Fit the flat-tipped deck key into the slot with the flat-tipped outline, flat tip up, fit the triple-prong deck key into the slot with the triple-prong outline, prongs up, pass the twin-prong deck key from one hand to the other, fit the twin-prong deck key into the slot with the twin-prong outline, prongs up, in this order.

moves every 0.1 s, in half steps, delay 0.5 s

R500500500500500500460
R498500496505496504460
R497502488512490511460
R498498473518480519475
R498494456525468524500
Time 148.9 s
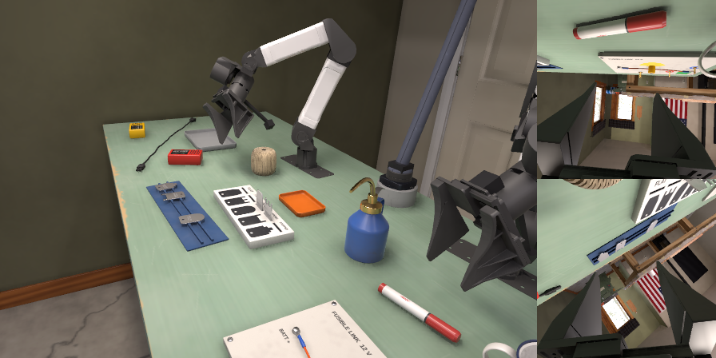C525 R471582493462557427567463436075 L561584354421557478514482403075

R500494444528462526500
R500498437528458526500
R500500434529456525500
R502504431527456523500
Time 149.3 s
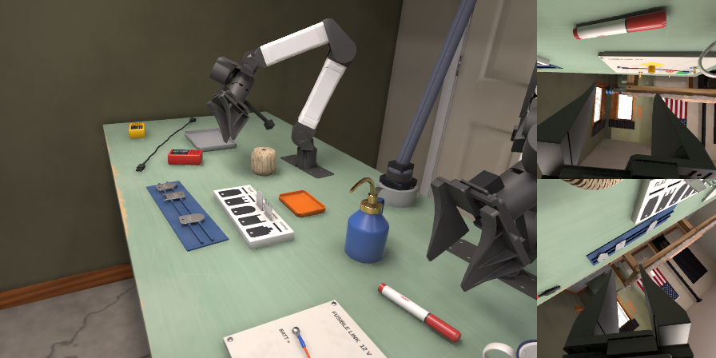C525 R472582491464558427569464437026 L561584354421557478514482403075

R505508431529456522500
R508510430527456523500
R514510433529456522500
R522512439531454516500
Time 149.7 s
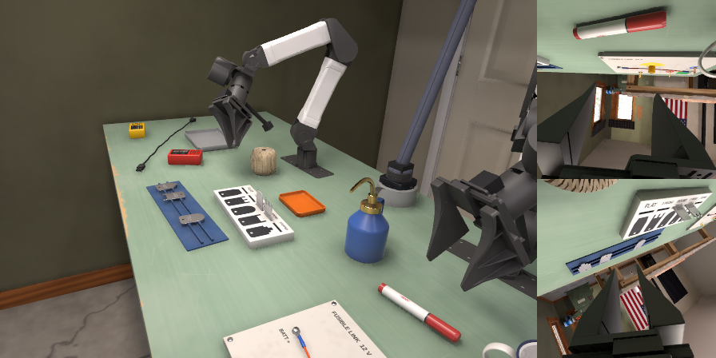C525 R475583482474563427582473449026 L561584354421557478514482403075

R525512441532454514500
R525514444533454513500
R527516445533454513500
R527518445532452514500
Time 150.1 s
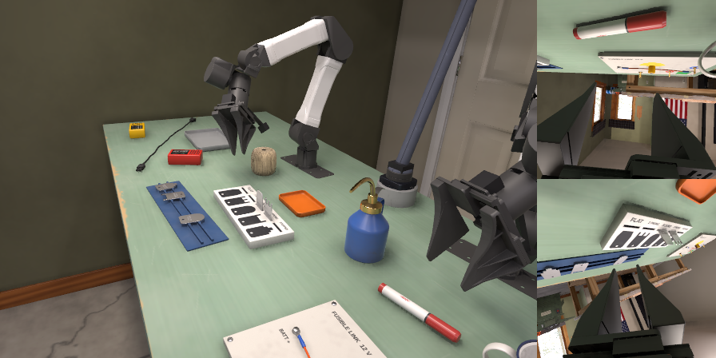C525 R480585469489571430594485470026 L561584354421557478514482403075

R525516444532452514500
R525516444531452516500
R525516444531450516500
R525516444531452516500
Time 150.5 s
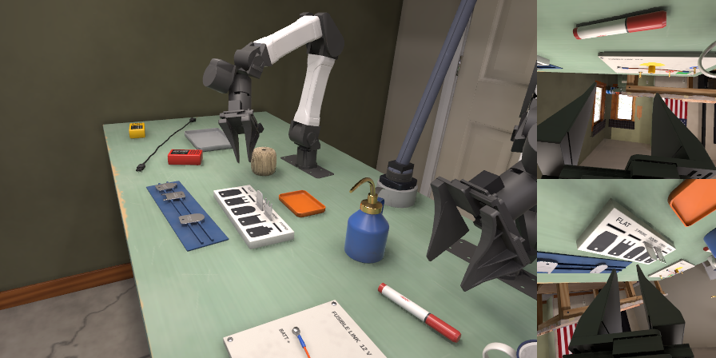C525 R485586458501578437599493493026 L561584354421557478514482403075

R522516451529454515500
R519514459526460512500
R516510469523468510500
R511508478520476507500
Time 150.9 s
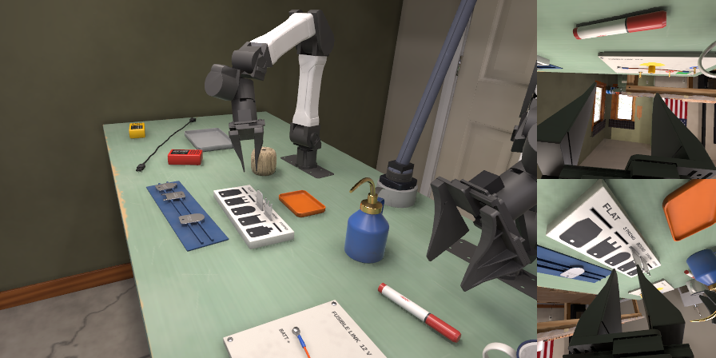C525 R490588447510585448599498516026 L561584354421557478514482403075

R507506488
R502506497512488504500
hold
hold
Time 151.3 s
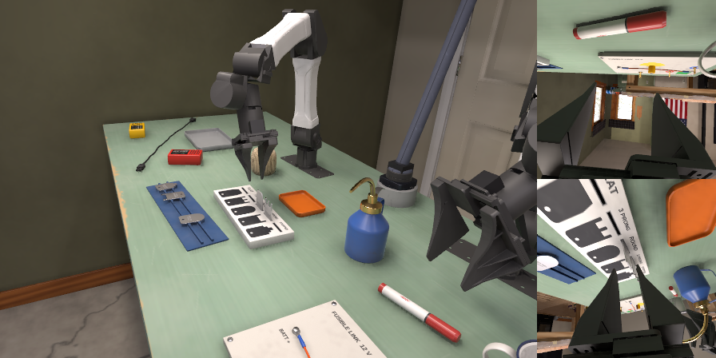C525 R493590438515590459594501535026 L561584354421557478514482403075

R497506500505496504500
R495508484493496510500
R492518471482494517500
R496554469482492517500
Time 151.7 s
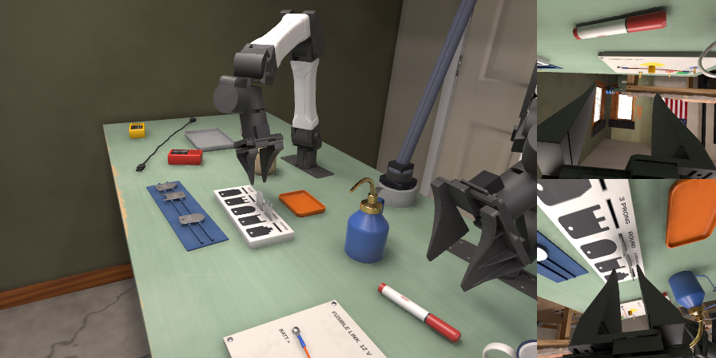C525 R494590436516591463591501541026 L561584354421557478514482403075

R501584476486492515500
R499576484492492511500
R495554486493494510500
R491532486494496508500
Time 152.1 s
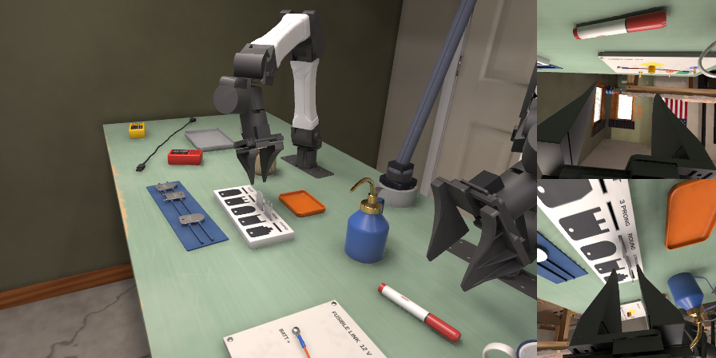C525 R494591435515591462591502541026 L561584354421557478514482403075

hold
hold
R495518496502498504474
hold
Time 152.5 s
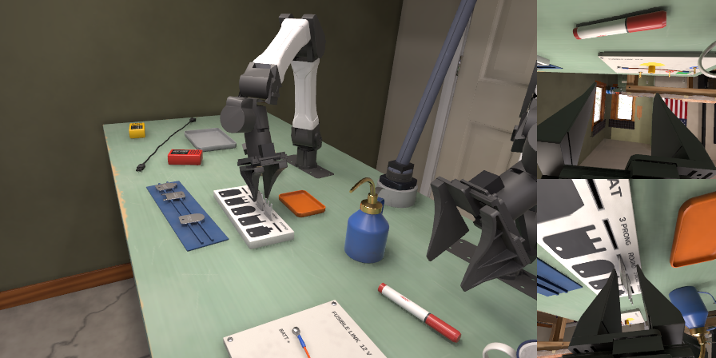C525 R496601435514591461590505543026 L561584354421557478514482403075

hold
hold
hold
hold
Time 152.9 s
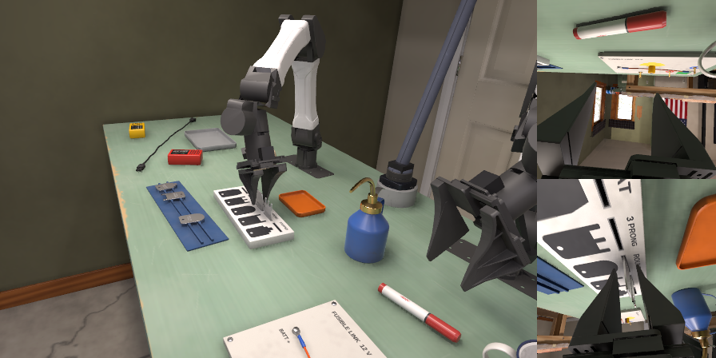C525 R495602434513590458590507543020 L561584354421557478514482403075

R501478506
R502440511502496504500
R495412526499496502500
R486398547496494499500
R475422589496492499500
R467462623500492497500
R463498635502494497500
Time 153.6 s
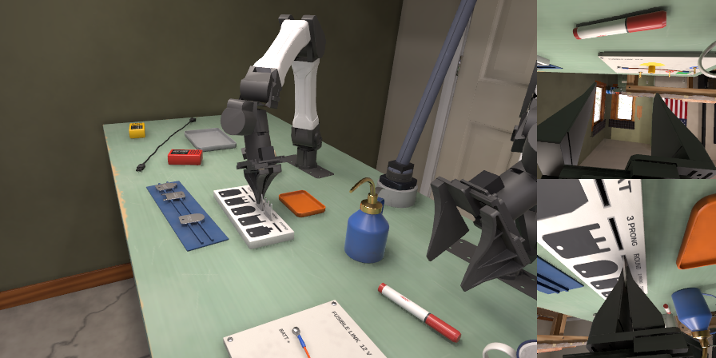C525 R495602434513590459590507543001 L561584354421557478514482403075

R471528627505494496500
R484542583504494495500
R489540534498494499500
R495526504
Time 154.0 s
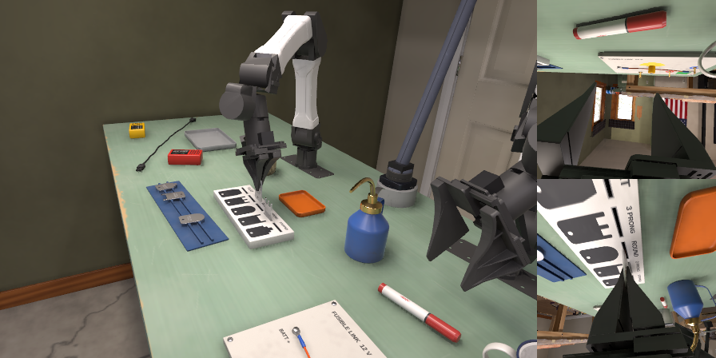C525 R492591439512589457590509543001 L561584354421557478514482403075

hold
R494506485
hold
R499508492
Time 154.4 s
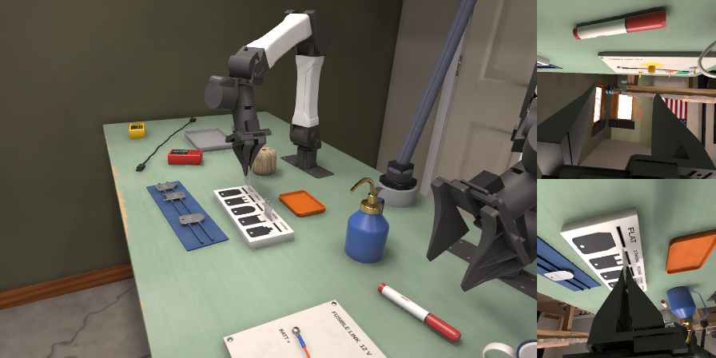C525 R485595457512591460591507541001 L561584354421557478514482403075

R501518496503500502500
R502528501511502506500
R504536508515504504500
R502540511518504503500
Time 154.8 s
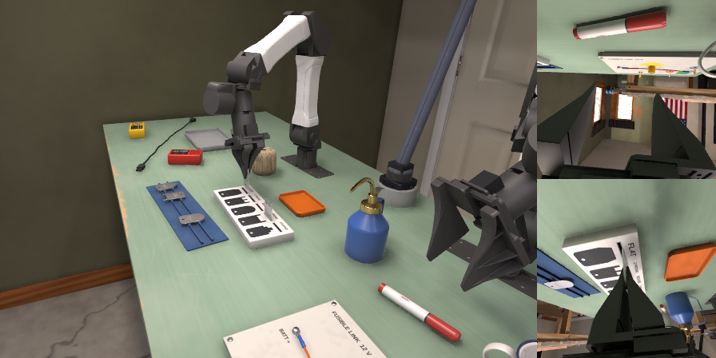C525 R485596457512591460590507543001 L561584354421557478514482403075

R479528504511504508500
R455512493505502514500
R450510492
R451510495505500514500
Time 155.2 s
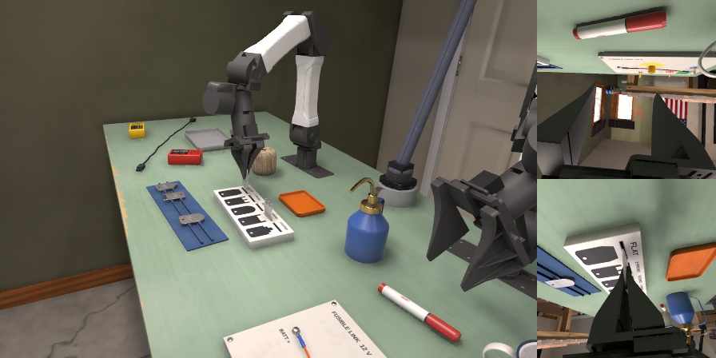C525 R485597457511591460590508543001 L561584354421557478514482403075

R457508487502498511500
R463500479493498510500
R481498478490498507500
R501502483489500504500
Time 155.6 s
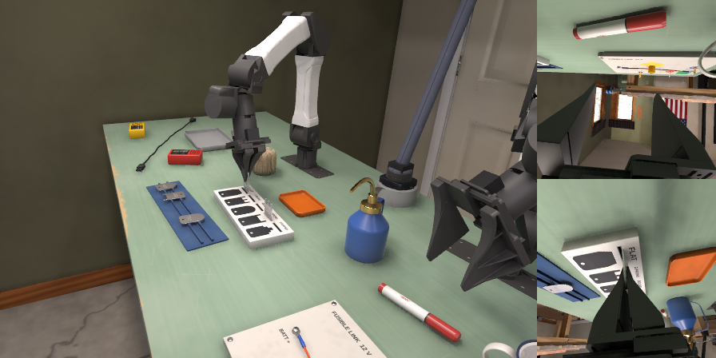C525 R485599457510592463590508543001 L561584354421557478514482403075

R510510487490500503500
R516518495493500500500
R517526501498500496500
R518530503503502492500
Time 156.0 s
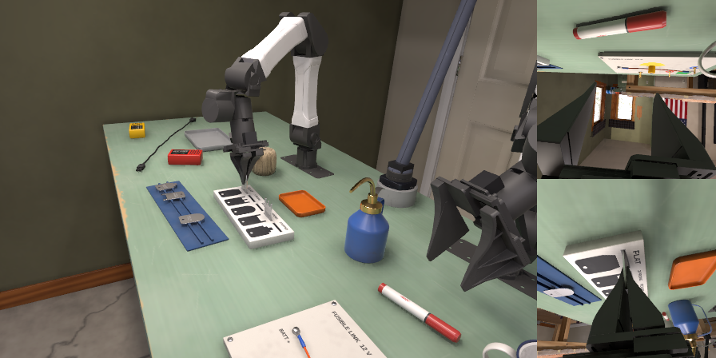C525 R484600457510593464590506543001 L561584354421557478514482403075

R518532503
hold
hold
R512502497498500496525
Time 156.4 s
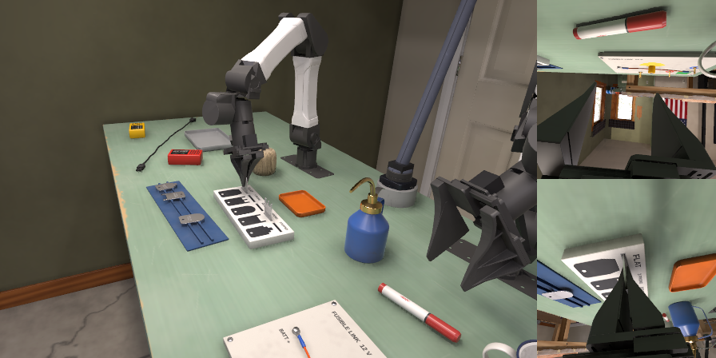C525 R485602457511592463590507543001 L561584354421557478514482403075

R507478490494500498500
R505468486493500500500
R505468486
hold
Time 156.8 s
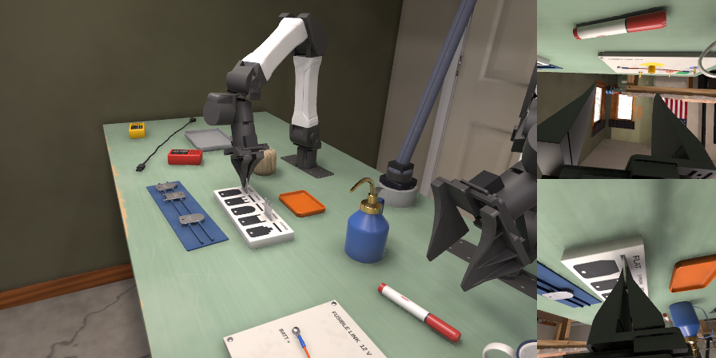C525 R485602457511592463590507543001 L561584354421557478514482403075

hold
hold
hold
R510460493496498499500
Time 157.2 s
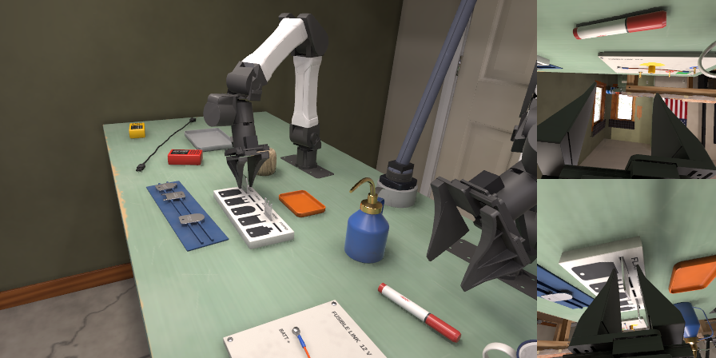C525 R485602457511592463590507543026 L561584354421557478514482403075

R513446493
R517434478500502497500
R522432454501506498500
R530444417497508500500
R541464388494510501500
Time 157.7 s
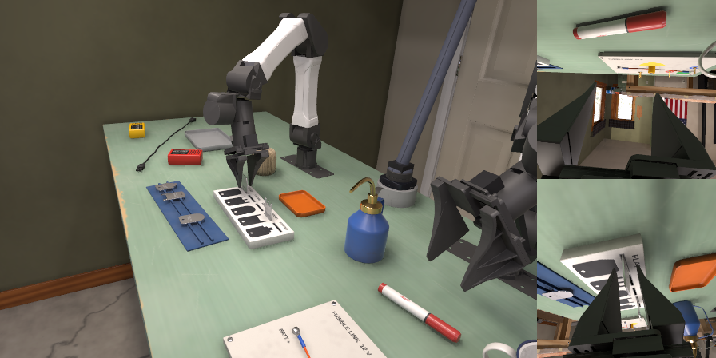C525 R485602457511592463590507543026 L561584354421557478514482403075

R553488372496510499500
R557504365498510496500
R549506369497508498500
R539500384
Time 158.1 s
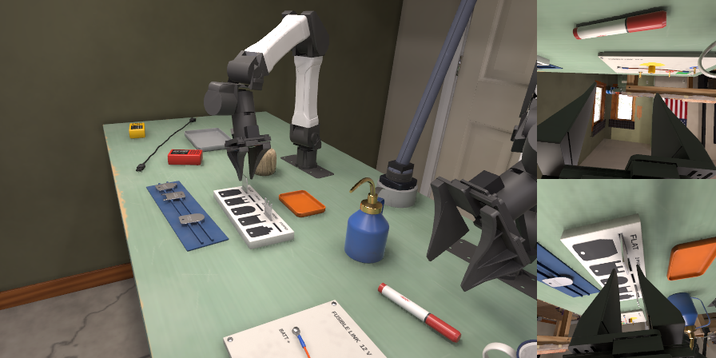C525 R487593450510591460590509543026 L561584354421557478514482403075

R524498410494506501500
R512498438
R502500461
hold
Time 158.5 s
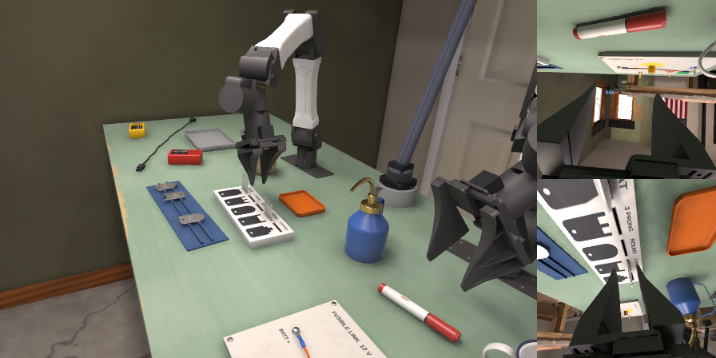C525 R496592433513591460589507544026 L561584354421557478514482403075

R495502481499504504500
hold
hold
R497524488
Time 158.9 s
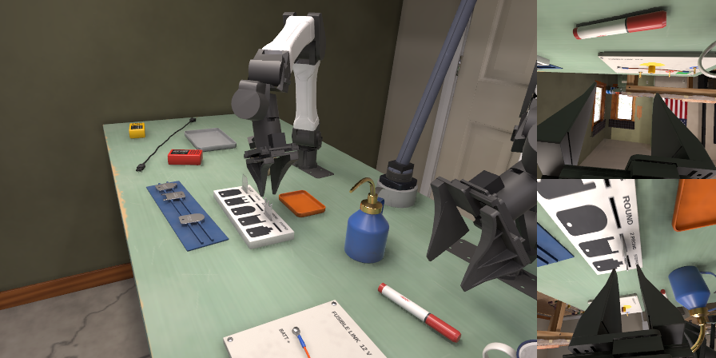C525 R500591423513590458590507544026 L561584354421557478514482403075

R498544489
R499566492
R504584498
R505580504506502499500
R503562500
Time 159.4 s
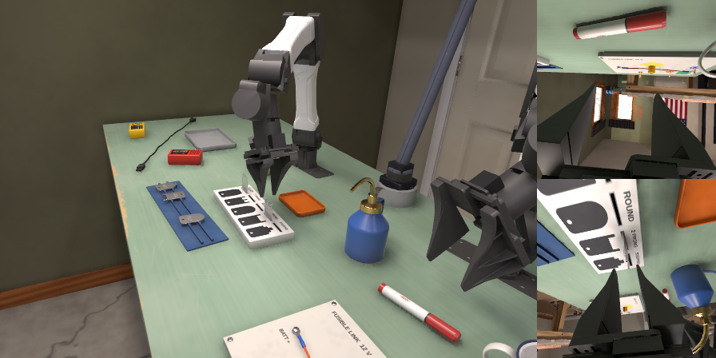C525 R500591423513590458590507543026 L561584354421557478514482403075

R501540496502500501500
hold
hold
R501520498502502501474
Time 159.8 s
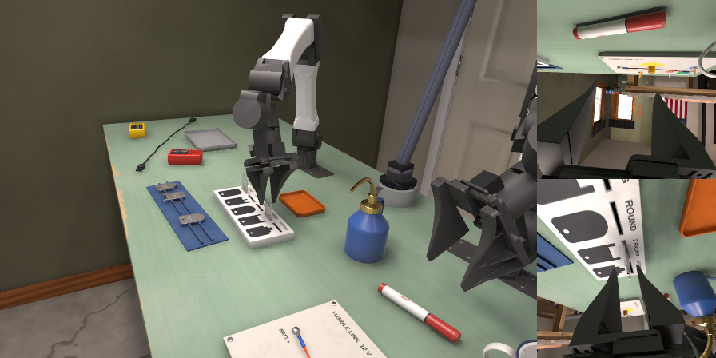C525 R500597423512590458590508543026 L561584354421557478514482403075

hold
R502522501504502501500
hold
hold
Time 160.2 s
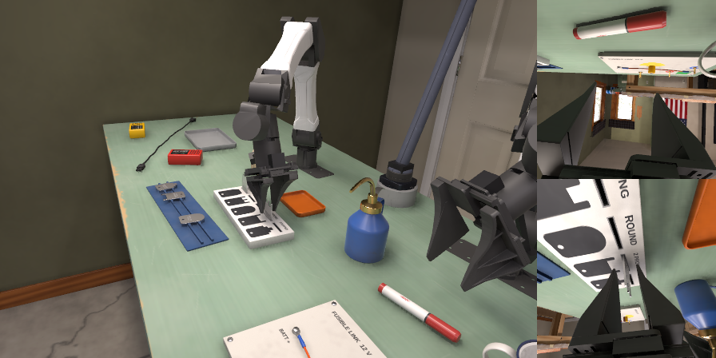C525 R501601423513590458590507543026 L561584354421557478514482403075

hold
hold
R509476504501496498500
R513436510498492499500
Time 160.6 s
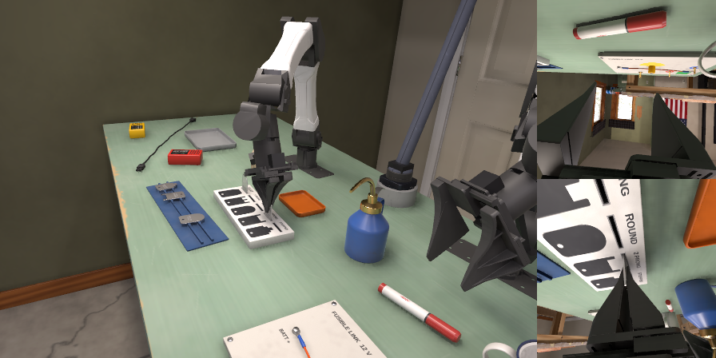C525 R501601422513590458590507543001 L561584354421557478514482403075

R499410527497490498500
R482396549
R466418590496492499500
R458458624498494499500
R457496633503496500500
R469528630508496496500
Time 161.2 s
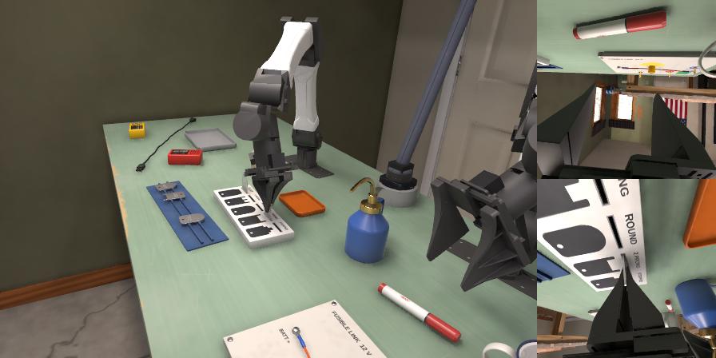C525 R501600423513590458590507543001 L561584354421557478514482403075

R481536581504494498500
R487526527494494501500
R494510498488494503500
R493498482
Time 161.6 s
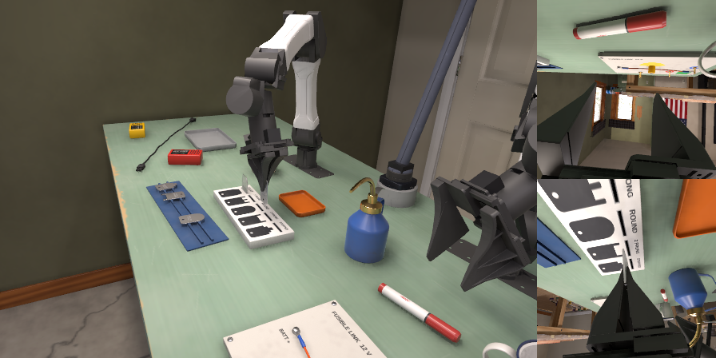C525 R494588432511588454590511543001 L561584354421557478514482403075

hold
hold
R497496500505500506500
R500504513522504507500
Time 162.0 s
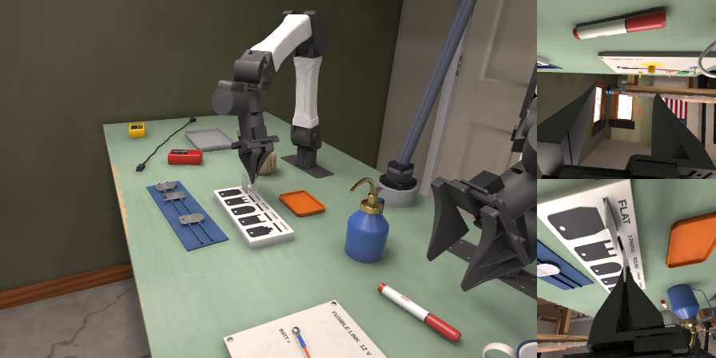C525 R491595446513591461590506542001 L561584354421557478514482403075

R501506516536504512500
R499506514542506514500
R500506507536504515500
R498506509
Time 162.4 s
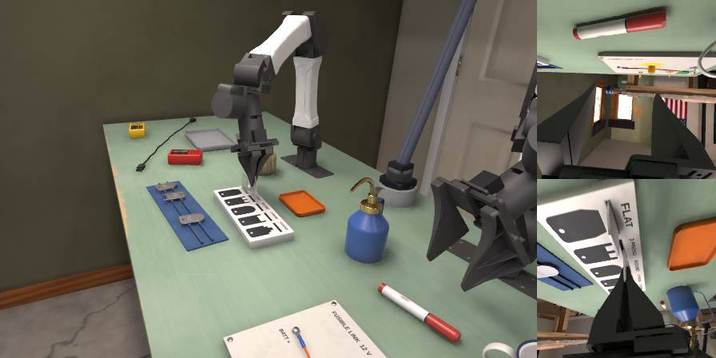C525 R490596445512590458590508543001 L561584354421557478514482403075

R497514510
R496520509
R498528509510504503500
R500530510510502500500
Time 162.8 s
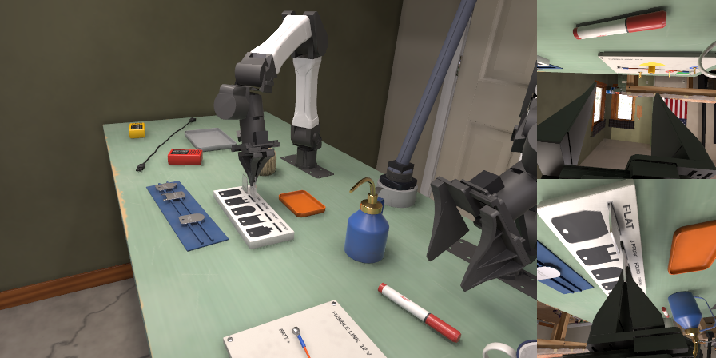C525 R491596445509594466589507544001 L561584354421557478514482403075

R487524507508500503500
R472516504508500506500
R463514499506500509500
R460512492
